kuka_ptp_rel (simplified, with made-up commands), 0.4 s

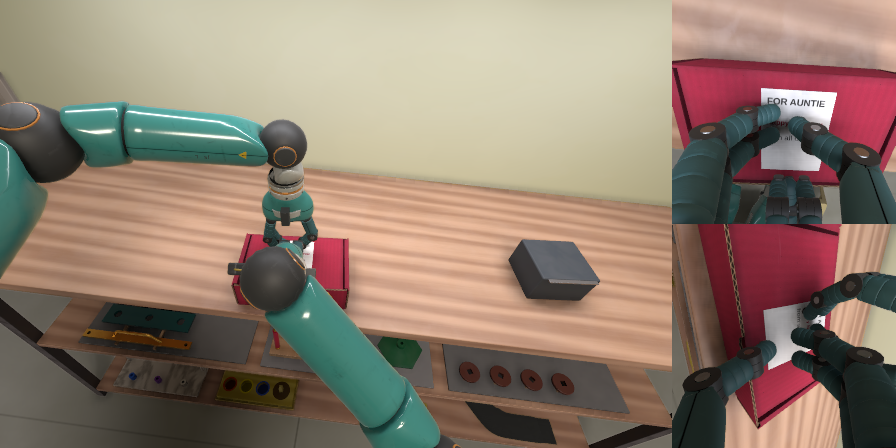R joints 88 11 -40 102 25 -100 42, 536 141 97, 56 32 -77, 66 39 64, 12, tips 0 -15 145, 12 14 146, -12 14 146. L joints 126 61 -94 85 -75 81 -12, 589 181 86, 1 0 -100, 49 -87 1, 7, tips 0 12 145, 12 -11 146, -12 -11 146. Torso joints 356. Base. Camera 245 -90 578, 64 32 -70, 50 -86 6

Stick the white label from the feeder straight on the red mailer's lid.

R: PTP_REL {A1 -2.65, A2 5.58, A3 4.82, A4 10.64, A5 6.41, A6 -4.73, A7 -3.76}
R: GRIP(13.5)
L: PTP_REL {A1 0.50, A2 0.96, A3 0.19, A4 4.47, A5 -0.36, A6 -0.38, A7 3.57}
L: GRIP(9.6)
